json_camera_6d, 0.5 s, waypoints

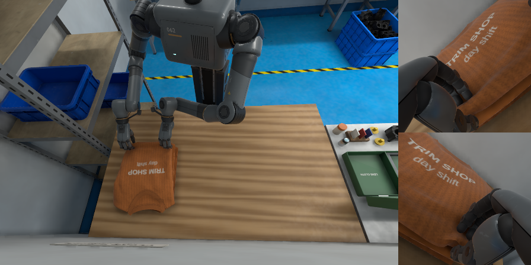R -376 67 1013, 8 60 79, -3 80 -60, 21, tips 18 28 124, 25 65 124, 6 64 124, -14 63 121. L -181 56 1000, 5 60 80, 15 -79 59, 24, tips 17 -25 124, 25 -66 124, 6 -66 124, -14 -66 121. Base. Camera 957, -8 -48 -87
{"right": {"position": [-0.376, 0.067, 1.013], "rotation": [0.996, -0.024, -0.084, -0.031, 0.797, -0.603], "gripper": 0.021, "thumb": [0.018, 0.028, 0.124], "index": [0.025, 0.065, 0.124], "middle": [0.006, 0.064, 0.124], "ring": [-0.014, 0.063, 0.121]}, "left": {"position": [-0.181, 0.056, 1.000], "rotation": [-0.987, -0.090, 0.135, 0.153, -0.793, 0.590], "gripper": 0.024, "thumb": [0.017, -0.025, 0.124], "index": [0.025, -0.066, 0.124], "middle": [0.006, -0.066, 0.124], "ring": [-0.014, -0.066, 0.121]}, "base": [0.000, 0.000, 0.000]}

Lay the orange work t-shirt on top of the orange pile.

{"right": {"position": [-0.377, 0.051, 1.021], "rotation": [0.996, -0.038, -0.076, -0.010, 0.838, -0.546], "gripper": 0.033, "thumb": [0.017, 0.021, 0.124], "index": [0.026, 0.073, 0.124], "middle": [0.006, 0.073, 0.125], "ring": [-0.015, 0.073, 0.121]}, "left": {"position": [-0.179, 0.039, 1.008], "rotation": [-0.989, -0.075, 0.125, 0.131, -0.835, 0.534], "gripper": 0.035, "thumb": [0.017, -0.021, 0.123], "index": [0.026, -0.073, 0.125], "middle": [0.006, -0.074, 0.124], "ring": [-0.015, -0.073, 0.121]}, "base": [0.000, 0.000, 0.000]}
